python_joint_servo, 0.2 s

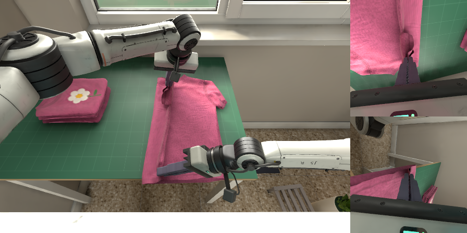R joints 55 46 -100 120 -112 20 -112, 289 40 784, 0 82 -57, 0 57 82, 3. L joints 84 1 -93 60 64 -84 64, 612 23 853, 34 18 -92, -6 98 17, 2. Torso joints 337. Base. Head 0 55. Camera 142 0 1295, 57 0 -82, 0 -100 0
right.servo_j([0.967, 0.807, -1.754, 2.102, -1.951, 0.351, -1.950])
right.gripper.move(0.003)
left.servo_j([1.460, 0.011, -1.629, 1.048, 1.111, -1.458, 1.119])
left.gripper.move(0.002)
torso.move(0.337)
base.move(0.000, 0.000, 0.000)
head.move(-0.001, 0.962)

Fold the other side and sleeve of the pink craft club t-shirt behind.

right.gripper.move(0.000)
left.servo_j([1.467, 0.081, -1.596, 1.085, 1.148, -1.477, 1.072])
left.gripper.move(0.000)
